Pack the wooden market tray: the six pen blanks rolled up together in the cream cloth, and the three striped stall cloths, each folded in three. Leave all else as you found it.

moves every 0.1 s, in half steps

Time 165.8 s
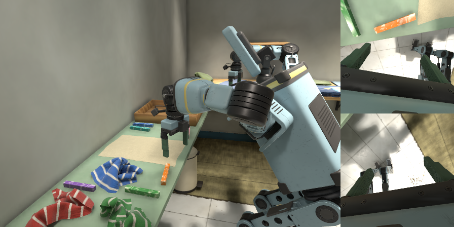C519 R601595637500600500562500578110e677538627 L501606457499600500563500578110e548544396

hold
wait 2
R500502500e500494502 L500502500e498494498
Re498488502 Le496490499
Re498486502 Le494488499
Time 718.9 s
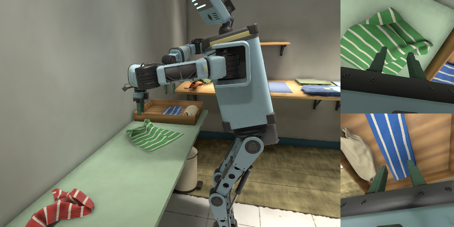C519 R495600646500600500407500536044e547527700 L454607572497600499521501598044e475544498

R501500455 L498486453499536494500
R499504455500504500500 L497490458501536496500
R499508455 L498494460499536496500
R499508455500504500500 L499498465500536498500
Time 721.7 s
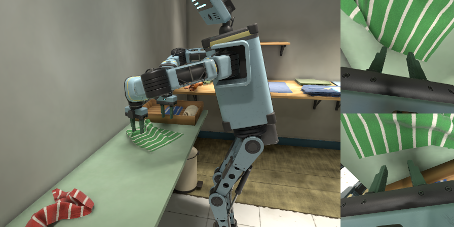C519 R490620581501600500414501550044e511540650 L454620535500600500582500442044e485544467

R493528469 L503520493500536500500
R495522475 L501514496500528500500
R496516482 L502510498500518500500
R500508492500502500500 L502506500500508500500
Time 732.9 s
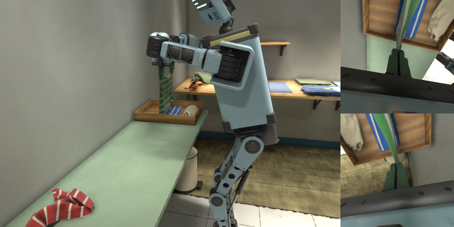C519 R499570676492600503404492528002e571525709 L482569621492600502596508472002e483517543

hold
hold
hold
hold
hold
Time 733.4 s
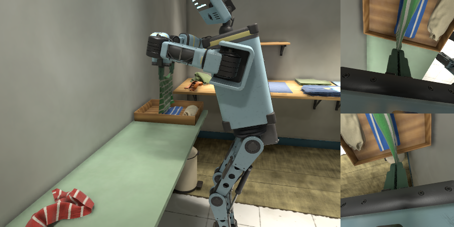C519 R499570676492600503404492528002e571525709 L482569621492600502596508472002e483517543

hold
hold
R496508501498500502500 L496508501500500502500e500496498
R493518504501500504500 L492520502501500504500e499500496
R491528506501500506500 L488528501501500506500
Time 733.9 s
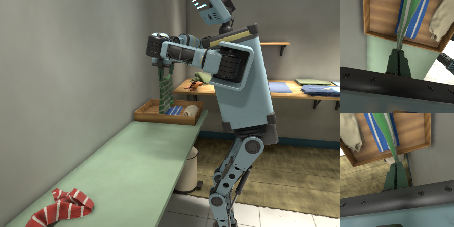C519 R498572677491600503405490528002e571526710 L481571621491600502596509472002e483517543

R485532507502500508500 L484530501504500507500
R477532509502500510500 L478530505504500509500
R469522509502500512500 L469522509504500511500
R465516509504500511500e491498498 L463516510502500512500
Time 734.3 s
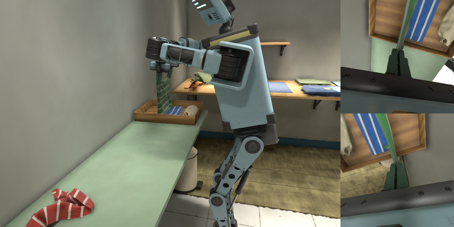C519 R493579679484599505406483528002e571529710 L476577622484599505595517473002e482519542

R463514510504500511500 L463516510502500512500
R461514510502500512500 L464516512504502511500
R461516510502500512500 L464516512504502511500
R461514510502500512500 L462516512502500512500
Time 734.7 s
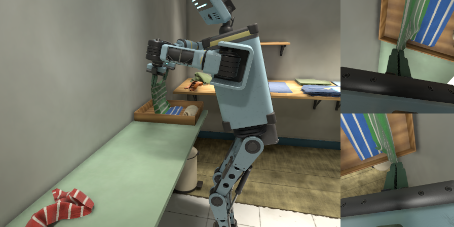C519 R485582681476597507407475528002e568529709 L468581624476597507593526473002e483522543

R463514510502500512500 L461514510502500512500
R463516510505500513500 L464514512504500511500
R463518510505500513500 L463516510505500513500e501504506
R463518510503500514500 L463520510505500513500e502506508
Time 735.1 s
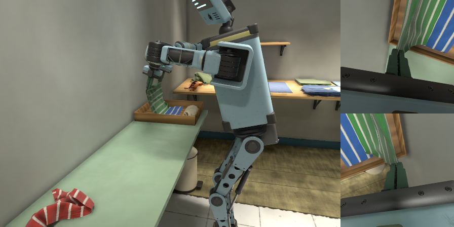C519 R477586683467594510410465527002e565531708 L460584627467594510590534473002e483523545

R465520509503500514500 L468520511505500513500e502508508
R471524508503500514500 L471524510505500513500
R475528507503500516500 L473530508503500516500
R475530507503500516500 L477530507503500516500
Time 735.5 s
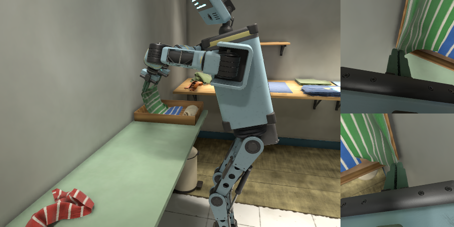C519 R470591685457590512414456526002e564534708 L453590629457590512586545475002e483526547

R477532505505500513500 L479532507505500513500
R480534504504500511500 L483534506504500509500
R484536503502500510500e495510497 L484536503504500507500
R487536505502500508500 L486536503502500508500
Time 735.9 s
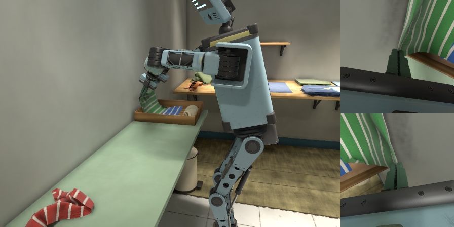C519 R465599687450585515418448524002e563538707 L449597630450585515582552476002e484531548

R489536504502500508500 L489538504502500508500
R490540502502500508500 L489538504502500508500
R488534502502500508500 L486534503504500507500
R490528502501500506500 L490528502503500505500
